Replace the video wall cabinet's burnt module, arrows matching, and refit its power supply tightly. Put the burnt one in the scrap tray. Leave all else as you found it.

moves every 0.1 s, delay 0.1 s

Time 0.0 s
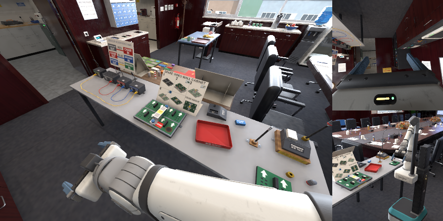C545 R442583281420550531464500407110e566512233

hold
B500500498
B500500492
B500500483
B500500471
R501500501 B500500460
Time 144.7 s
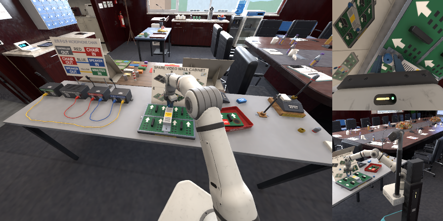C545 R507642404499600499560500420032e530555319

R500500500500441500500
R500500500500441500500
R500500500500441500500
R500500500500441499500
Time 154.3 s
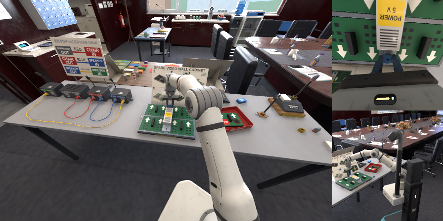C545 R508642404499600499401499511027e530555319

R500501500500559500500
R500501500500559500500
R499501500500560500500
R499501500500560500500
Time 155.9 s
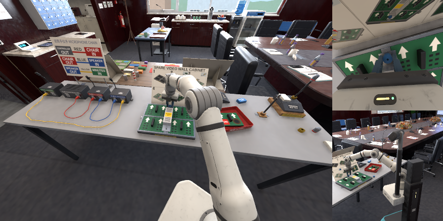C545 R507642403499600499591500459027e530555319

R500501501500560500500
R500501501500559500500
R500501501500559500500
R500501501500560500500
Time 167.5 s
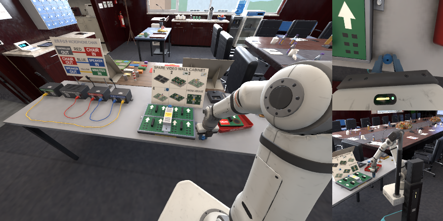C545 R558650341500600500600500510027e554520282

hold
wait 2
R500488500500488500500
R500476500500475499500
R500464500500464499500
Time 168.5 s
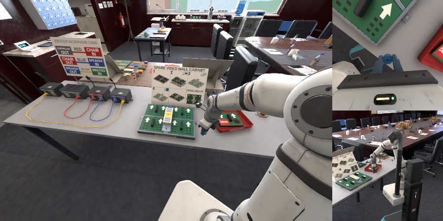C545 R554631341500600500562500579027e552515269

R460493510500449500500
R455498512500449500500
R453500512500449500500
R452501512500449501500
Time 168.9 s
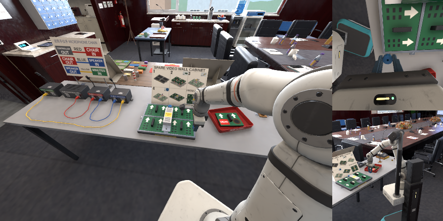C545 R537628346500600499489501599027e546517272

R452500511500449501500
R453500511500449501500
R453501512500449501500
R455503511500449501500
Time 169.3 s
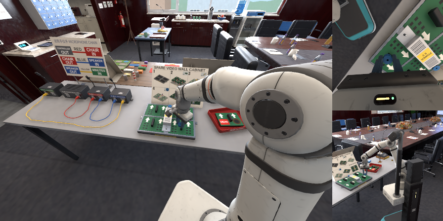C545 R516628350500600499423500563027e539520278

R460506510500451501500
R473512507500458501500
R486517504500467501500
R495514501500479501500
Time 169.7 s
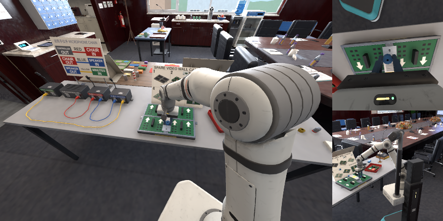C545 R503631354499600499400499507027e533523283

R499509500501489500500
R500504499501495500500
hold
hold
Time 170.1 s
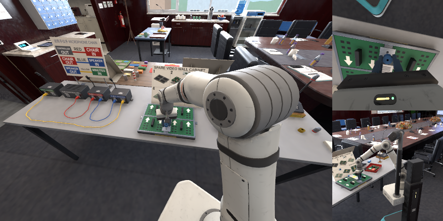C545 R501636354499600499401499485027e532524285

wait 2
R500501500
R500503499
R501505499499501500500
R501505499
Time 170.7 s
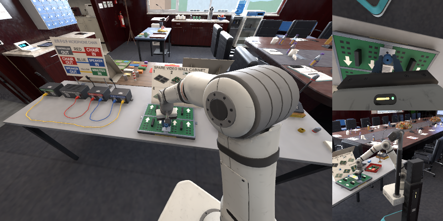C545 R501637354498600499401498485027e532525285

R500505499
R500505499
R500506500
R500506500
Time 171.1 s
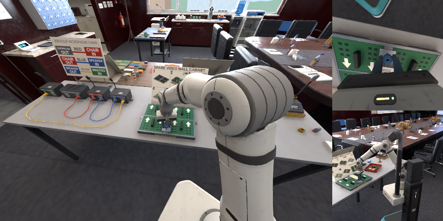C545 R501639354498600499401498486027e531525286

R500506500
R500505500
R500504500
hold
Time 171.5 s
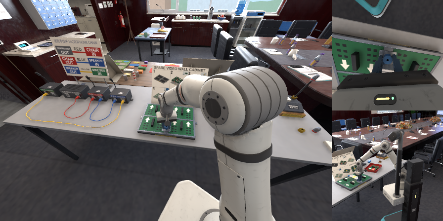C545 R501641353499600498401498486027e531526287

hold
R499500500500524500500
R499500500500549500500
R499500500500559500500
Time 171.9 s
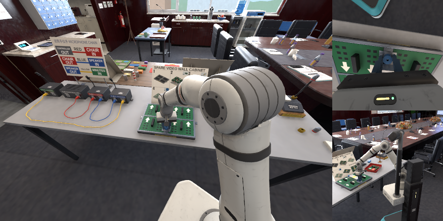C545 R501642353499600498401499510027e531526287

R499500500500560500500
R499500500500559500500
R499500500499559500500
R498500500499559500500
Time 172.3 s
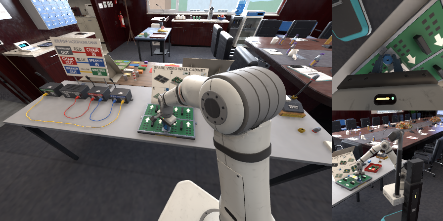C545 R501642353499600499437500577027e531526287

R498500500499559500500
R498500500499560501500
R498500500499560501500
R498500500499559501500
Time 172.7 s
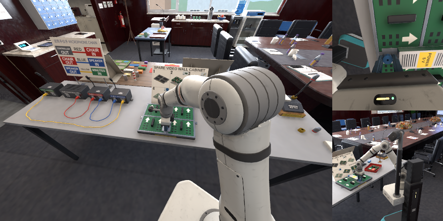C545 R501642354499600499521501598027e530526287

R498500501499559501500
R498500501499560501500
R498500501500560501500
R498500501500559501500
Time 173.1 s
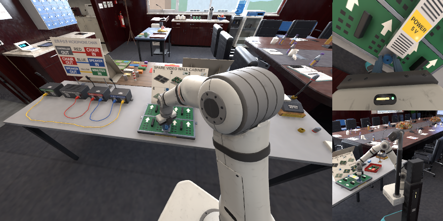C545 R501642354499600499589501545027e530526287

R498500501500559501500
R498500501500559501500
R498500501500559501500
R498500501500560501500
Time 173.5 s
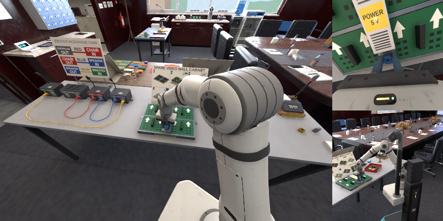C545 R501642354500600499586500450027e530526288

R498500501501560501500
R499500501501559501500
R499500501501559501500
R499500501501560501500
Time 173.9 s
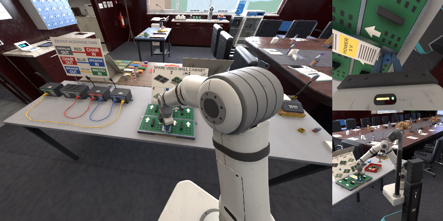C545 R501642354500600499526499403027e530526288

R499500501501560501500
R499500501501559501500
R499500501500555500510
R499500501500535500505
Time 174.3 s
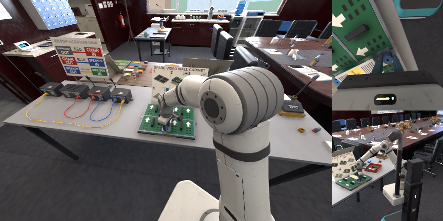C545 R501642354499600499441498419027e530526288

R499500501501513500500
hold
R500500500500495500500
R501500500500475500500
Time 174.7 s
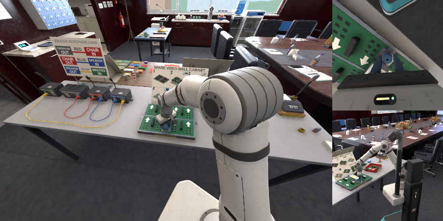C545 R501642354499600499419499442032e530526287

R500500501500453500500
R500499500500443500500
R500499500500441500500
R499500500500440501500
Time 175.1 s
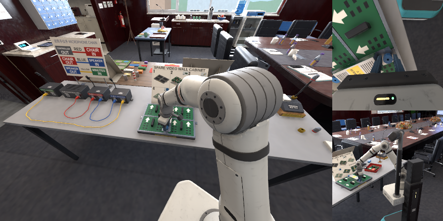C545 R501642354500600499475499403032e530526287

R499500501500440501500
R500500500501441500500
R500499500501441500500
R499499500500441500500
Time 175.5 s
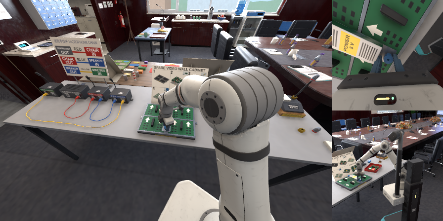C545 R501642354499600500560500420032e531526287

R499500500500441500500
R500500500501440500500
R500500500501440500500
R500500500500441500500
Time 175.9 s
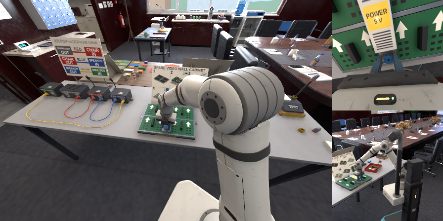C545 R501642354498600499600502497032e531526287

R500500500500441500500
R500500500501441500500
R500499499501441500500
R500499499501440499500
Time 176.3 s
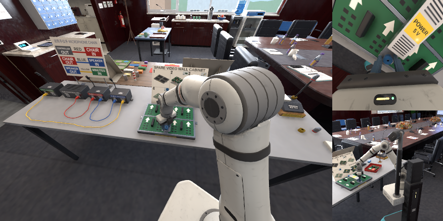C545 R501642354498600499566502575032e531526287

R500500500500440499500
R500500500500441500500
R500500500500441500500
R501499500501441500500
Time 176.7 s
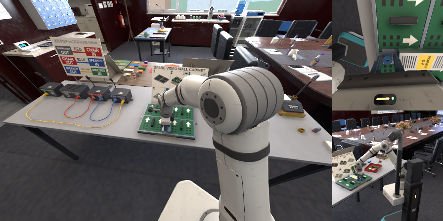C545 R501642354499600499493501600032e530526287

R500500500501441500500
R500500500500441500500
R500500500500440500500
R500499500500440500500
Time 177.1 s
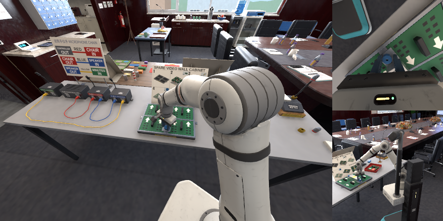C545 R501642354499600498412500548032e530526288

R500499500501445500468
R500500500501466500500
R500500500500488500500
hold
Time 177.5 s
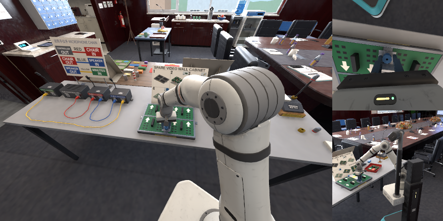C545 R501642354499600499401499486026e530526287

hold
hold
R499500500500525501500
R499500500500550501500
R499500500500560500500
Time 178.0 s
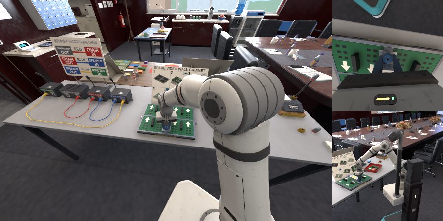C545 R501642354499600499400499510025e530526287

R499500500500560501500
R498500500500560501500
R498500500499560501500
R498500500500560501500
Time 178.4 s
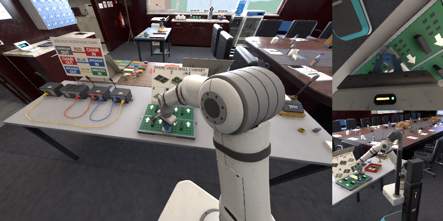C545 R501642354499600499445501584025e530526287

R498500500500560501500
R498500501500560501500
R498500501500560501500
R498500501500560501500
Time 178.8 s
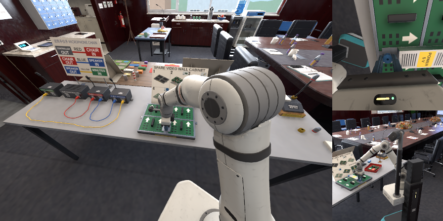C545 R501642354499600499530501595025e530526287

R498500501500560501500
R498500501500560501500
R498500501500561501500
R498500502500560501500
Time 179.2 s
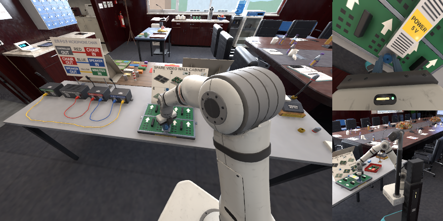C545 R501642354499600499589501546025e530526287

R499500502500560501500
R499500502500560501500
R499500502500560501500
R499500502500560501500
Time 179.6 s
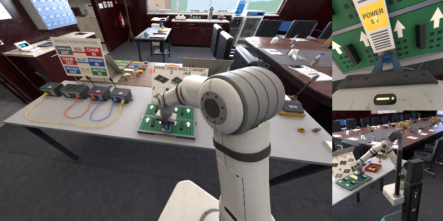C545 R501642354499600499592500460025e530526287

R499500502500560500500
R499500501500560500500
R500500501501560501500
R500500501500560500500
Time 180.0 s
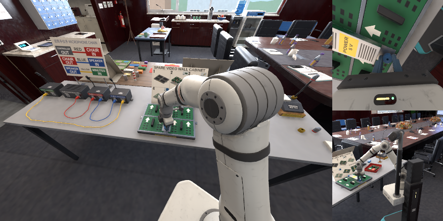C545 R501642354499600499526499403025e530526287

R500500501500560500500
R500500501500560500500
R500500500500556500510
R499500500500535500507
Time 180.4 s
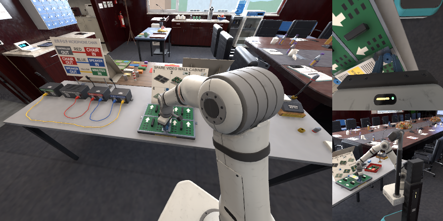C545 R501642354499600499432499426025e530526287

hold
R499500500
R500500500500496500500
R501500500500475500500
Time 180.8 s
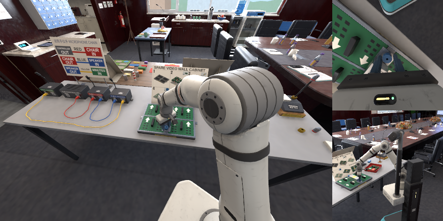C545 R501642354499600499419499442032e530526287

R500500500500453500500
R500500500500443500500
R500500500501441500500
R500500500501440500500
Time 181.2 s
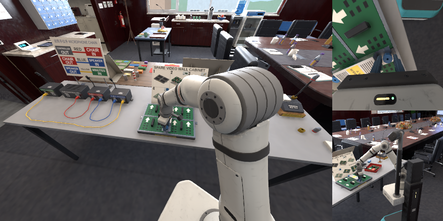C545 R501642354499600499475499403032e530526287

R500499500500440500500
R500499500500441500500
R500500500500441500500
R500500500500441500500
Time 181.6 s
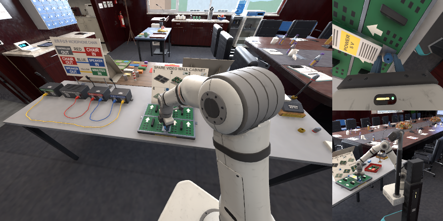C545 R501642354499600500560500420032e530526287

R500500500500441500500
R500500500500441500500
R500500500500441500500
R500500500501440500500
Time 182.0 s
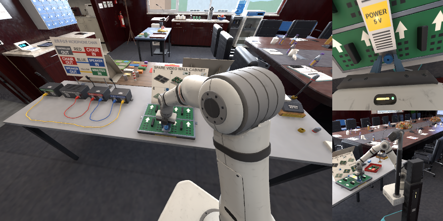C545 R501642354498600499599502485032e531526287

R500500500501440500500
R500499499500441500500
R500500500500441499500
R501500500501441500500
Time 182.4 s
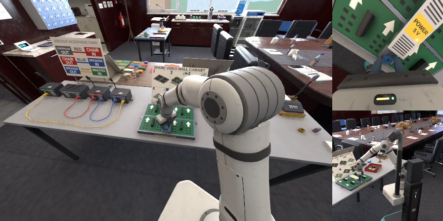C545 R501642354498600499566502575032e531526287

R500500500501441500500
R500500500500441500500
R500500500500440500500
R500500500501440500500
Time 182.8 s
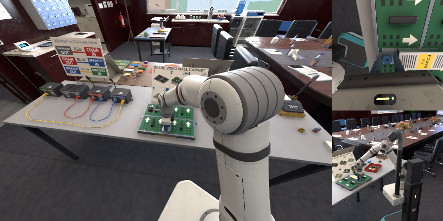C545 R501642354498600499494501600032e530526288

R500499500501441500500
R500499500500441500500
R500500500500441500500
R500500500501441500500
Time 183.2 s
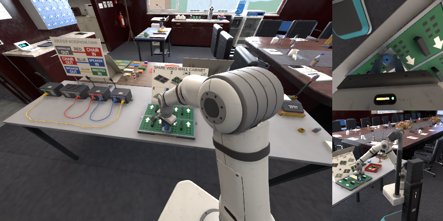C545 R501642354499600498412500548032e530526288

R500500499501445500468
R500500499500465500500
R500500500500487500500
hold
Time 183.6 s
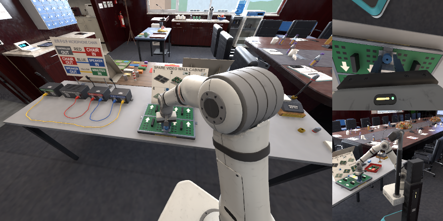C545 R501642354499600498401499487028e530526288

hold
hold
R499500501500526500500
R499500501500550500500
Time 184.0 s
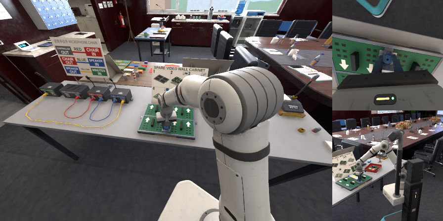C545 R501642354499600498401499489027e530526288

R499500501500559500500
R499500501500561500500
R499500501500561500500
R499500501500561500500
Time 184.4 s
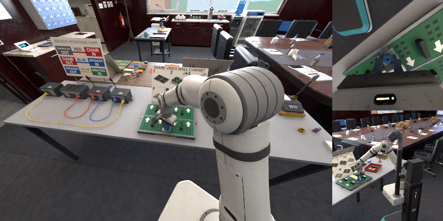C545 R501642354499600499428500569027e530526288

R499500501500561500500
R499500501500561500500
R499500501499560501500
R499500501499560501500
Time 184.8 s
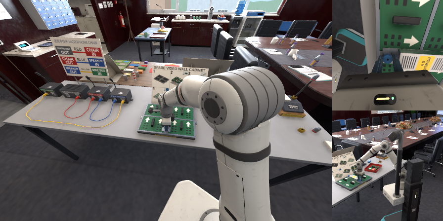C545 R501642354499600499508501600027e530526287

R499500501500561500500
R499500501499561500500
R499500501499561501500
R499500501500561501500
